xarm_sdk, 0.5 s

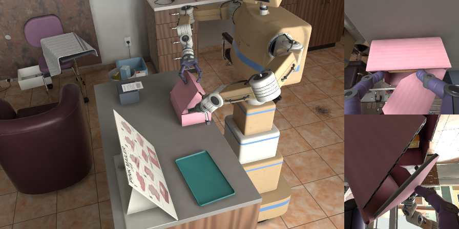R 376 0 1055, 14 83 -55, -98 18 2, 45, tips 0 -31 146, 0 31 147. L 381 140 967, -1 -73 -69, 100 -1 0, 57, tips 0 34 145, 0 -39 145. Base. Camera 779 1359 1924, -17 -78 -61, -97 25 -5
right.set_servo_cartesian([375.9, 0.1, 1054.6, 177.4, 56.8, -102.7])
right.set_gripper_position(305)
right.move_thumb(0.0, -30.7, 145.7)
right.move_index(0.0, 31.2, 146.5)
left.set_servo_cartesian([380.9, 139.7, 966.9, 179.7, 46.8, 89.0])
left.set_gripper_position(382)
left.move_thumb(0.0, 34.2, 145.3)
left.move_index(0.0, -39.1, 145.3)
base.move(0.0, 0.0, 0.0)

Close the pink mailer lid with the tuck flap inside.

right.set_servo_cartesian([359.0, 5.5, 1007.4, 208.9, 52.2, -65.6])
right.set_gripper_position(283)
right.move_thumb(0.0, -30.1, 145.6)
right.move_index(0.0, 28.8, 146.5)
left.set_servo_cartesian([378.0, 141.3, 951.6, 180.3, 45.3, 89.6])
left.set_gripper_position(283)
left.move_thumb(0.0, 29.9, 145.3)
left.move_index(0.0, -27.4, 145.3)
base.move(0.0, 0.2, 0.0)
